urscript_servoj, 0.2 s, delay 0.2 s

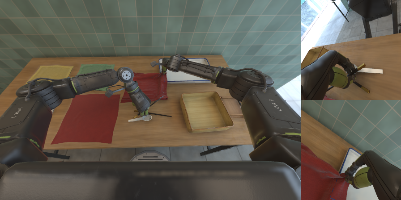R joints 73 24 -91 74 33 -51 72, 661 -91 64, 18 6 -98, 98 1 19, 0, tips 13 34 125, 23 46 124, 8 48 125, -10 43 56, -22 42 51. L joints 68 31 -87 95 107 -75 -81, 358 50 46, 0 -1 -100, 75 66 -1, 2, tips 14 -38 124, 23 -54 125, 6 -55 125, -10 -43 56, -22 -42 51. Torso joints 450. Base. Head 0 57. Camera 94 0 585, 54 0 -84, 0 -100 0
servoj([1.2769, 0.4180, -1.5893, 1.2862, 0.5709, -0.8843, 1.2542]) # right
rq_move(255) # right
set_thumb([0.013, 0.034, 0.125]) # right
set_index([0.023, 0.046, 0.124]) # right
set_middle([0.008, 0.048, 0.125]) # right
set_ring([-0.010, 0.043, 0.056]) # right
set_little([-0.022, 0.042, 0.051]) # right
servoj([1.1791, 0.5394, -1.5107, 1.6613, 1.8668, -1.3004, -1.4180]) # left
rq_move(250) # left
set_thumb([0.014, -0.038, 0.124]) # left
set_index([0.023, -0.054, 0.125]) # left
set_middle([0.006, -0.055, 0.125]) # left
set_ring([-0.010, -0.043, 0.056]) # left
set_little([-0.022, -0.042, 0.051]) # left
set_torso([0.450])
set_base([0.000, 0.000, 0.0000])
set_head([-0.0016, 0.9987])

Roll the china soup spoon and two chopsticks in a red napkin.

servoj([1.2747, 0.4135, -1.5887, 1.2755, 0.5709, -0.8783, 1.2515]) # right
rq_move(254) # right
set_thumb([0.017, 0.056, 0.117]) # right
set_index([0.020, 0.039, 0.121]) # right
set_middle([0.005, 0.038, 0.120]) # right
set_little([-0.021, 0.042, 0.051]) # right
servoj([1.2038, 0.4459, -1.5122, 1.5392, 1.8924, -1.4529, -1.6288]) # left
rq_move(255) # left
set_thumb([0.016, -0.048, 0.120]) # left
set_index([0.022, -0.049, 0.124]) # left
set_middle([0.006, -0.050, 0.123]) # left
set_ring([-0.011, -0.043, 0.056]) # left
set_base([0.000, 0.000, 0.0002])
